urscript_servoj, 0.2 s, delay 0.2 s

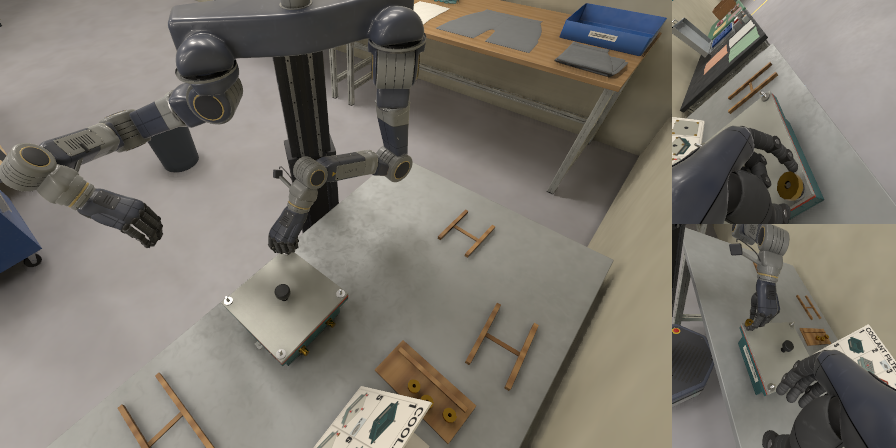R joints 107 70 -69 95 110 -109 -80, 267 -436 322, 0 -1 -100, 26 97 -1, 40, tips 15 19 124, 21 74 126, 4 74 125, -13 75 122, -28 76 109. L joints -19 2 -49 107 -8 -72 15, 240 -135 127, 0 0 -100, -60 80 0, 12, tips 0 -29 124, 29 -68 125, 7 -45 70, -10 -42 63, -22 -41 56. Torso joints 752. Base. Camera 855 -88 916, -64 10 -76, 22 97 -5
servoj([1.8594, 1.2292, -1.2043, 1.6555, 1.9182, -1.9055, -1.3935]) # right
rq_move(149) # right
set_thumb([0.015, 0.019, 0.124]) # right
set_index([0.021, 0.074, 0.126]) # right
set_middle([0.004, 0.074, 0.125]) # right
set_ring([-0.013, 0.075, 0.122]) # right
set_little([-0.028, 0.076, 0.109]) # right
servoj([-0.3280, 0.0306, -0.8541, 1.8696, -0.1339, -1.2633, 0.2576]) # left
rq_move(222) # left
set_thumb([0.000, -0.029, 0.124]) # left
set_index([0.029, -0.068, 0.125]) # left
set_middle([0.007, -0.045, 0.070]) # left
set_ring([-0.010, -0.042, 0.063]) # left
set_little([-0.022, -0.041, 0.056]) # left
set_torso([0.752])
set_base([0.000, 0.000, 0.0000])

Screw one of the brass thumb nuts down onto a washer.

set_middle([0.004, 0.073, 0.125]) # right
set_little([-0.028, 0.077, 0.109]) # right
rq_move(230) # left
set_thumb([0.017, -0.033, 0.123]) # left
set_index([0.015, -0.063, 0.124]) # left
set_middle([0.007, -0.045, 0.069]) # left
set_little([-0.021, -0.041, 0.055]) # left
set_base([0.000, 0.000, -0.0002])
